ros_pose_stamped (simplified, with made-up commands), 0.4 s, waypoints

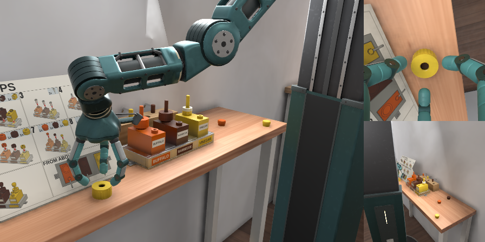R 524 -86 49, -1 0 -100, 43 90 0, 55, tips 0 -36 152, 31 18 152, -31 18 152. Base. Camera 705 587 397, -47 -83 -30, -88 48 4
pose: {position: {x: 0.5240, y: -0.0856, z: 0.0489}, orientation: {x: -0.221, y: -0.975, z: -0.001, w: 0.005}}
gripper: {position: 0.0547}
thumb: {thumb_x: 0.0000, thumb_y: -0.0355, thumb_z: 0.1525}
index: {index_x: 0.0312, index_y: 0.0180, index_z: 0.1521}
middle: {middle_x: -0.0306, middle_y: 0.0177, middle_z: 0.1522}
base: {forward: 0.0000, left: 0.0000, turn_left: 0.000}

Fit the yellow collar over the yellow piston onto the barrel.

pose: {position: {x: 0.5238, y: -0.0859, z: 0.0205}, orientation: {x: -0.221, y: -0.975, z: 0.002, w: -0.001}}
gripper: {position: 0.0549}
thumb: {thumb_x: 0.0000, thumb_y: -0.0353, thumb_z: 0.1525}
index: {index_x: 0.0306, index_y: 0.0176, index_z: 0.1520}
middle: {middle_x: -0.0311, middle_y: 0.0179, middle_z: 0.1521}
base: {forward: -0.0002, left: 0.0000, turn_left: 0.001}
